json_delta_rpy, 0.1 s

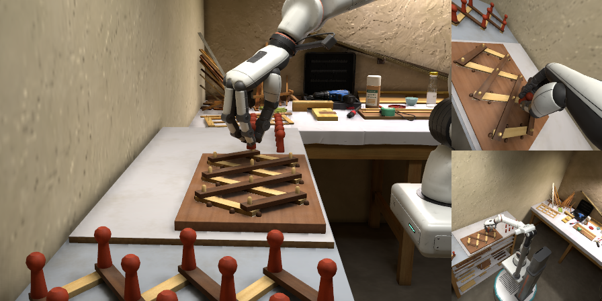R 548 124 108, 3 -2 -100, 87 50 2, 2, tips 20 54 176, 35 77 179, 8 78 177, -15 61 79, -31 60 72. Base. Camera 543 1243 363, 5 -97 -25, -100 -6 -1

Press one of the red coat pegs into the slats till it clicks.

{"arm": {"position": {"x": -0.4, "y": 22.9, "z": -0.2}, "rotation": {"roll": 0.2, "pitch": -0.1, "yaw": 0.0}, "grip": 0.00}}
